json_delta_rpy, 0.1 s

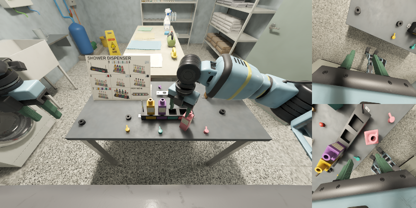R 481 -107 957, 0 -2 -100, -61 -79 1, 67. L 381 358 1055, 1 -1 -100, 15 -99 1, 52. Base. Head 0 48. Camera 182 1 1334, 67 0 -74, 0 -100 0

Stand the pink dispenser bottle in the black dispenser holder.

{"right": {"position": {"x": 4.2, "y": -14.7, "z": 0.8}, "rotation": {"roll": -0.1, "pitch": 0.4, "yaw": -0.9}}}
